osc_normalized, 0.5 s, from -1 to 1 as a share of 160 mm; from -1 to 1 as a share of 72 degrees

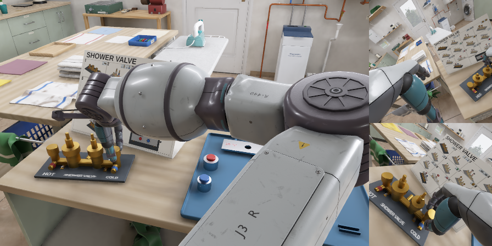R 749 4 72, 0 -2 -100, 95 31 -1, 30, tips 22 33 153, 34 83 155, 9 83 154. L 673 348 314, 0 0 -100, -100 0 0, 119, tips 21 14 152, 30 -130 154, 6 -130 154. Camera 165 -341 547, 84 19 -51, 22 -98 -1

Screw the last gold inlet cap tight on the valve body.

[0.003, -0.008, 0.002, 0.003, -0.004, 0.263, 0.50, 0.000, 0.000, 0.000, 0.000, 0.000, 0.000, 0.000, 0.000, 0.000, 0.000, -0.001, 0.000, 0.000, 0.000, 0.000, -1.00, 0.000, 0.000, 0.000, 0.000, 0.000, 0.000, 0.000, 0.000, 0.000]
